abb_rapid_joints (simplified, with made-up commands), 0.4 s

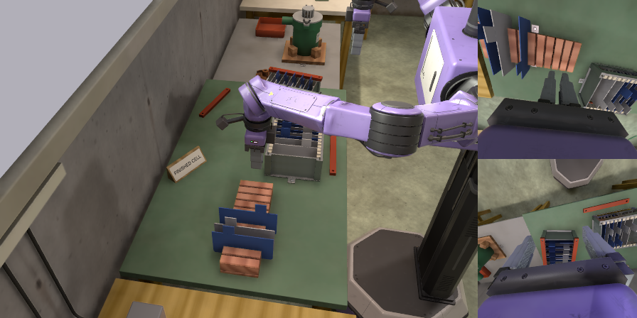R joints 135 76 70 139 73 121 -159, 320 -239 292, 0 0 -100, 0 100 0, 94. L joints 116 47 56 90 -45 -91 -115, 554 270 183, 0 -1 -100, 3 -100 1, 13. Torso joints 767. Base. Camera 406 1103 944, 17 -73 -66, -98 -21 -2
T_ROB_R: MoveAbsJ [134.6,76.3,70.2,139.2,73.2,120.9,-158.6], v10, fine, tool0;
T_ROB_R: g_MoveTo 94.0;
T_ROB_L: MoveAbsJ [115.6,46.6,56.4,89.8,-45.0,-90.9,-115.4], v10, fine, tool0;
T_ROB_L: g_MoveTo 12.9;
Set_torso [767.2];
Set_base [0.0,0.0,0.0];

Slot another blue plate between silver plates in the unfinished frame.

T_ROB_R: MoveAbsJ [134.6,76.3,70.3,139.2,73.3,121.0,-158.7], v10, fine, tool0;
T_ROB_L: MoveAbsJ [113.0,53.2,57.0,76.8,-44.5,-95.4,-131.2], v300, fine, tool0;
